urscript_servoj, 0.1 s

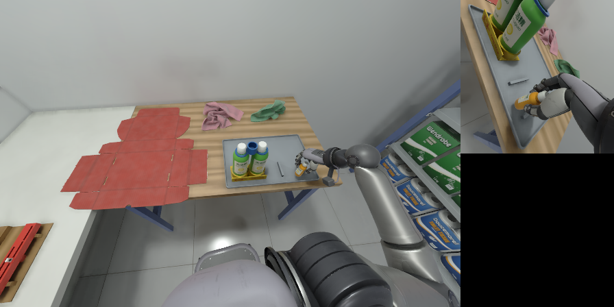R joints 142 129 53 128 -102 -77 -12, 347 -350 77, 0 0 -100, 95 31 0, 19, tips 13 22 105, 20 54 106, 5 53 105, -8 34 52. Torso joints 710. Base. Camera 121 -20 573, 57 -14 -81, -23 -97 0
servoj([2.4741, 2.2544, 0.9231, 2.2395, -1.7861, -1.3454, -0.2122])
rq_move(195)
set_thumb([0.013, 0.022, 0.105])
set_index([0.020, 0.054, 0.106])
set_middle([0.005, 0.053, 0.105])
set_ring([-0.008, 0.034, 0.052])
set_torso([0.710])
set_base([0.000, 0.000, 0.0000])

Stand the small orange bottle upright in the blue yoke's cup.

servoj([2.5106, 2.2079, 1.0276, 2.3338, -1.7147, -1.4729, -0.0749])
rq_move(241)
set_thumb([0.013, 0.031, 0.103])
set_index([0.019, 0.050, 0.104])
set_middle([0.005, 0.048, 0.104])
set_ring([-0.008, 0.034, 0.050])
set_base([0.000, 0.000, 0.0001])
